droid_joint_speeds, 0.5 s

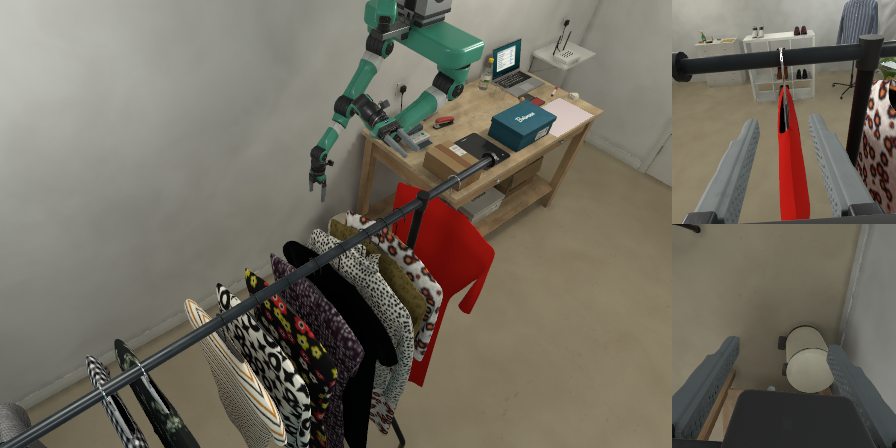R joints -12 38 16 0 -55 12, 379 -119 982, 0 0 -100, 0 -100 0, 80. L joints -3 59 87 93 103 35, 429 414 1602, -3 98 -21, 100 3 0, 45. Torso joints 608. Base. Camera 1463 1211 2557, -47 -51 -72, -78 63 6

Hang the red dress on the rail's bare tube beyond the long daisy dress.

[0.00, 0.00, 0.00, 0.00, 0.00, 0.00, 0.00, -0.02, 0.01, -0.01, -0.02, 0.01, 0.00, 0.44, 0.000, 0.000, 0.000, 0.000]
